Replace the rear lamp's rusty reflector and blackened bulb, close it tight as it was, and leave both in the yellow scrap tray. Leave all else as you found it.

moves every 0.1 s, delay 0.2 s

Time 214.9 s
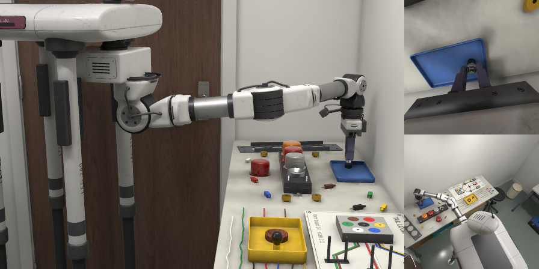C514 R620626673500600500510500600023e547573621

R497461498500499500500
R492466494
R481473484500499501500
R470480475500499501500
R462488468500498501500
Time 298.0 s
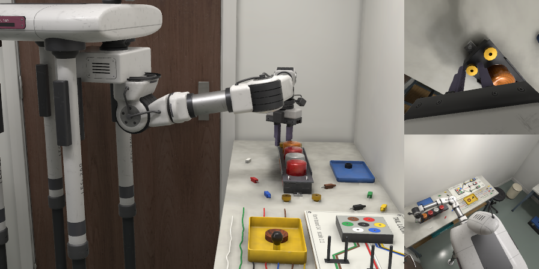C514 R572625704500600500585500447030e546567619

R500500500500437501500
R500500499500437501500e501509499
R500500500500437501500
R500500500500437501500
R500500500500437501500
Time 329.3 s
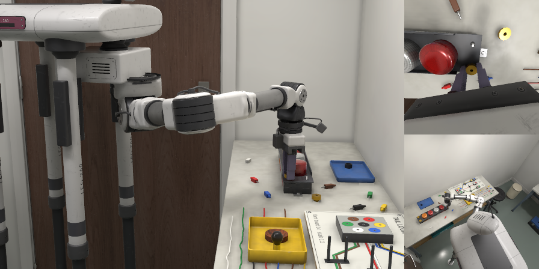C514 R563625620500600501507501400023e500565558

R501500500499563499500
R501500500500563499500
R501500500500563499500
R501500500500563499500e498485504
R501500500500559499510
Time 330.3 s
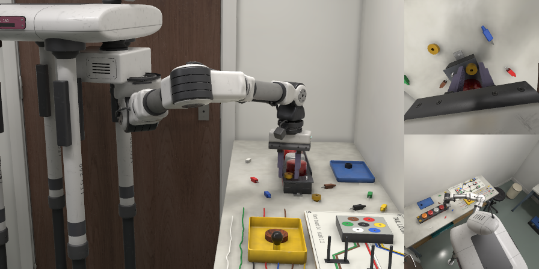C514 R563625621500600500404500527033e498551561

hold
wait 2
R500501500500475500500
R500501500500450501500
R500500500500438501500e503519495
R500499500500437500500
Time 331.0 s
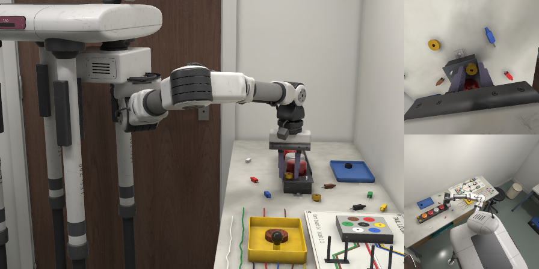C514 R563625621500600500400500505030e498552561

R500500500500437500500
R500500500500437501500
R500500500500437501500
R500500500500437501500e502515497
R500500500500437500500
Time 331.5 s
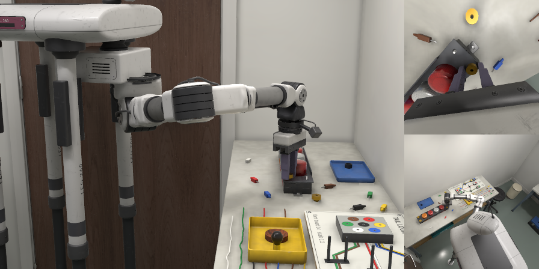C514 R563624621500600500451500413030e499561559

R500500500500437500500
R500501501500437501500
R500500500500437501500
R500500500500437501500e503515499
R500500500500437501500
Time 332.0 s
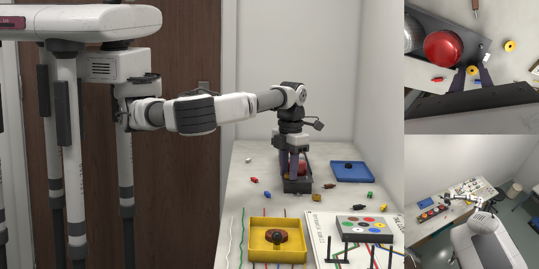C514 R563625621500600500557500418030e500567558

R500500501501437501500
R500500500501437501500
R500500500500437501500
R500500500500437500500
R500500500500437501500
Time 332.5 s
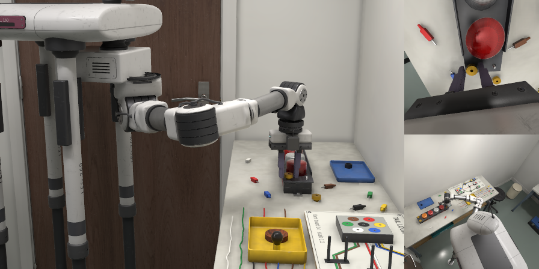C514 R563624620500600500599500515030e501573557

R500500500500437501500e501509500
R500500500500437501500
R500500500501437501500
R500499500500437501500
R500500500500441500490
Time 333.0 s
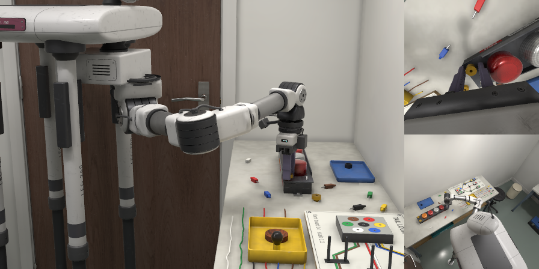C514 R563624620500600499530501595030e502577557

R500501501500462500500
R500501500500489500500
R500500500500522500500
R499500501500548500494e499498499
R499500501500561500500
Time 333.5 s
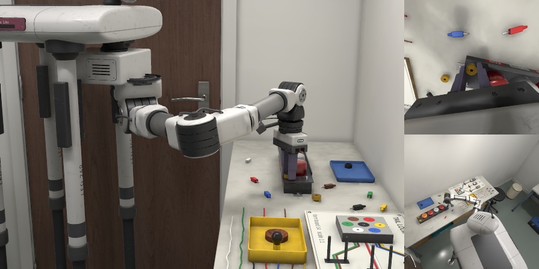C514 R563624620501600499468501595024e502579557

R499500501500564499500
R500500501500564499500
R499500501500564499500
R499500501500564500500
R500500501500564500500
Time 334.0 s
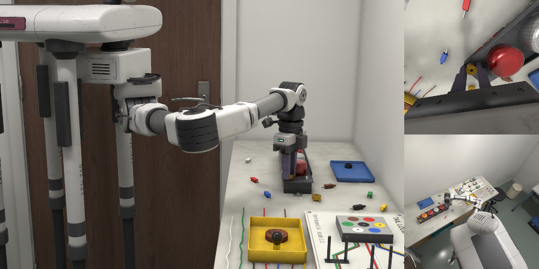C514 R563624620500600499567500574024e502576557

R500499501500564499500e500492501
R500499501500564499500
R500499501500564499500
R500499501500564499500
R500499501500564499500
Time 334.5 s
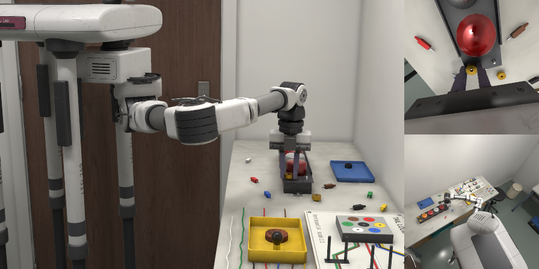C514 R563624620500600500596500472024e501572557

R500499501500563499500
R500499501499563499500
R500499501499563499500e498488501
R500499501499563499500
R500499501500564499500
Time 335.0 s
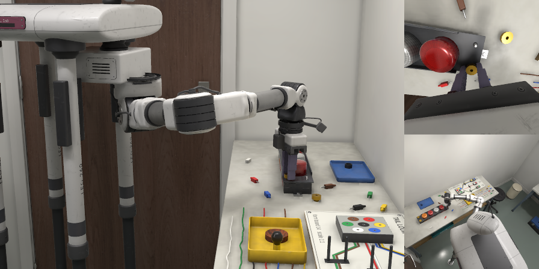C514 R563625620499600500528500404024e500566558

R500499501500564499500
R500499500500563499500
R500499500500563499500e498487503
R501499500499564499500
R501499500499565500500
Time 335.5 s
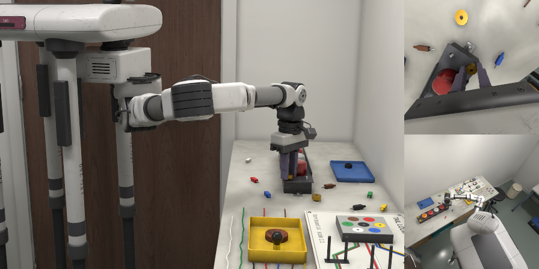C514 R563625620500600501427500432025e499559559

R501499500500560500500
R500499500500539499500
R500499500500516499500
R500499500
hold
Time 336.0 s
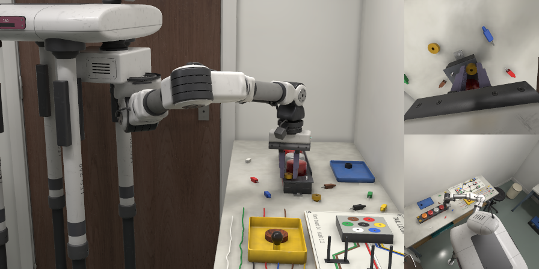C514 R563625621501600500403501525024e498552561

hold
hold
hold
R500498499
hold
hold
R500500500500500500500
hold
hold
hold
R500500500500500500510
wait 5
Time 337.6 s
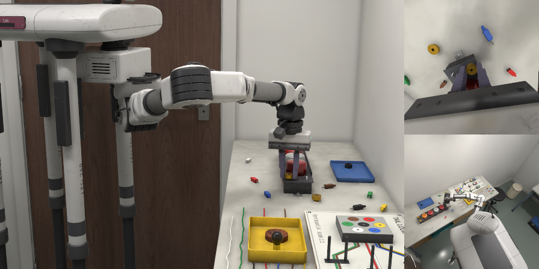C514 R563625621501600500404501527024e498552561

R500494500500498500500
R501480499500491500500
R503471496500483501500
R507474492500475501500
R510484489500466501503
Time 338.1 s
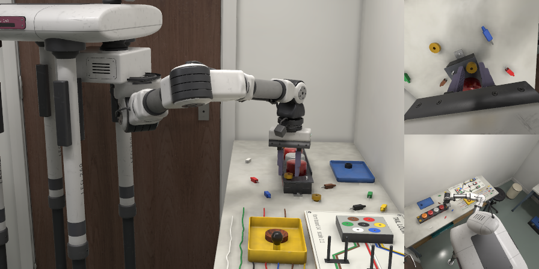C514 R563621621501600500402500522034e498551561

R511492489500456500500
R510497489500448500500
R511500489500445500500e505521495
R512501487500444501500e506521496
R513502486500444501500e505518497
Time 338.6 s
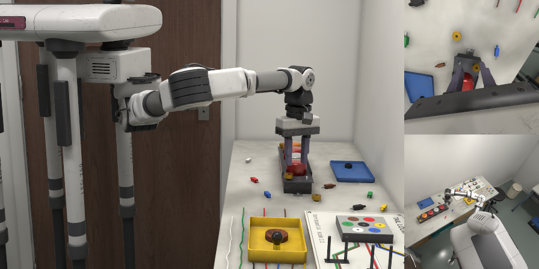C514 R568613615500600500410500457037e498554560

R513502486500444500500e505517498
R512504487500445500500
R511505487500445500500
R510506489500444501500
R510509489500448501500
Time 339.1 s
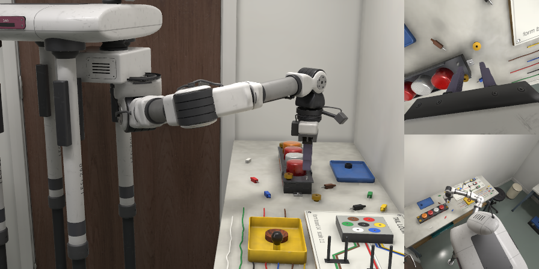C514 R574614608500600500485500401037e501564559

R510517489500459500500
R509525489500470500500
R505530494500479500500
R502528498500485500500
R500516500
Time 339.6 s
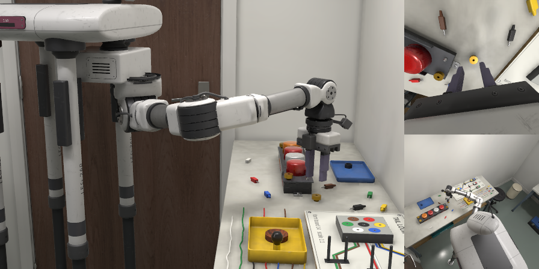C514 R579621603500600500561500421037e503571558

R500505500
hold
R500500500500500500500
hold
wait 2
R499505499
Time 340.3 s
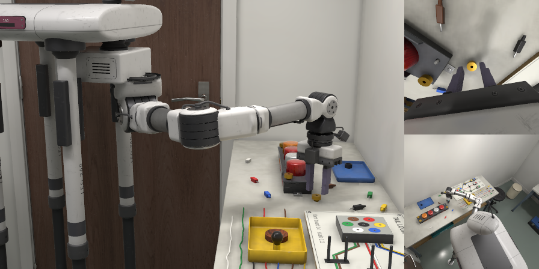C514 R580628602500600500571500429037e503575558

R498511498
R498514498
R500511499
R500507500
hold
hold
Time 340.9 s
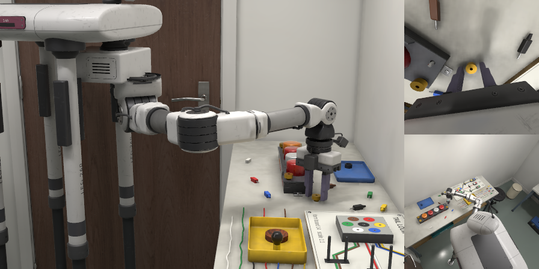C514 R579633601500600500571500429037e502577557

R500499500500500500463
hold
hold
hold
hold
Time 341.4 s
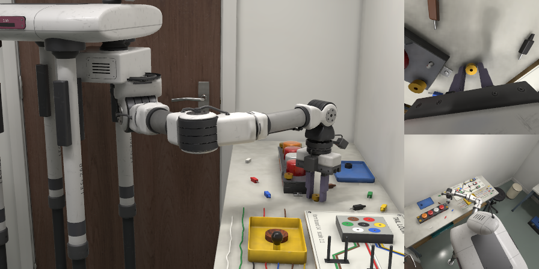C514 R579633602500600500571500429024e502577557

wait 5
R500501500
hold
hold
R500485501500494500500
R500469501500486500500e502489502
R499462505500478500500
R498467509500471500500
R498477511500460501500
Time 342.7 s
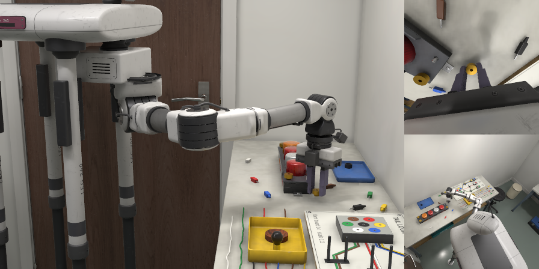C514 R579628602500600500577500436024e502575558

R498486511500450501500
R498491512501445501500
R498492513501444501500
R498492514500444501500e504495503
R497493514500443500500e504490504
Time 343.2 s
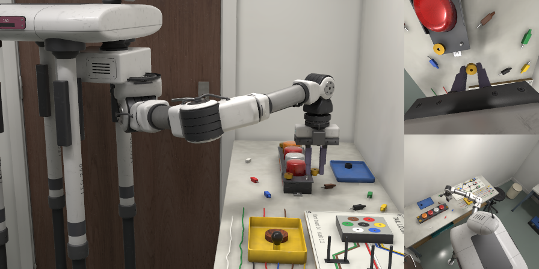C514 R578617607500600500600500505024e504571559

R497494513500443500500e503493503
R498495513501444501500
R498497512501444501500
R498500511500445501500e503494503
R498504510500453501500e502491503
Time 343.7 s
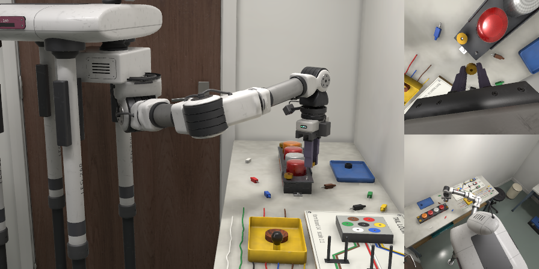C514 R577613614500600500550500587024e507569561

R498509510500463500500
R499518507500473500500
R499524503500480500500
R499522501500489500500
R500516500500496500500
